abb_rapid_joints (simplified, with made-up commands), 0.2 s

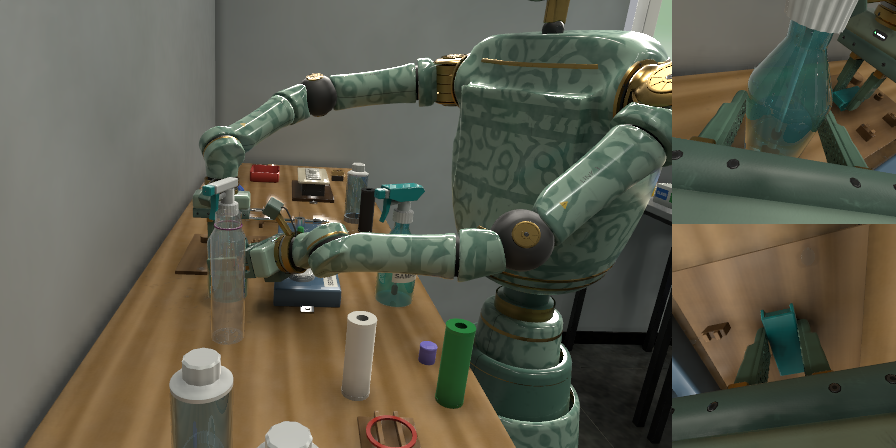R joints 87 36 -103 61 -112 82 -64, 585 -317 30, -1 -1 -100, 91 -41 -1, 28. L joints 52 -6 -51 50 -103 24 -63, 625 -157 76, 50 -82 -29, -85 -52 1, 71. Torso joints 317. Base. Camera 915 664 427, -50 -81 -31, -86 50 7
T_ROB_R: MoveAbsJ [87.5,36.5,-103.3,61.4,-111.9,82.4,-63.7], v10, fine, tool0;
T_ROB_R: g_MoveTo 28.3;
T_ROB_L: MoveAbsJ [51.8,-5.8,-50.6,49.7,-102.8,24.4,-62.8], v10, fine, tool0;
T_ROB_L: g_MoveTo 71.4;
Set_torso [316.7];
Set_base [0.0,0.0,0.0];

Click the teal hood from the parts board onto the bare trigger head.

T_ROB_R: MoveAbsJ [87.5,36.5,-103.3,61.3,-111.9,82.4,-63.8], v10, fine, tool0;
T_ROB_R: g_MoveTo 17.8;
T_ROB_L: MoveAbsJ [51.8,-5.9,-50.5,49.4,-102.6,24.5,-63.0], v10, fine, tool0;
T_ROB_L: g_MoveTo 65.3;
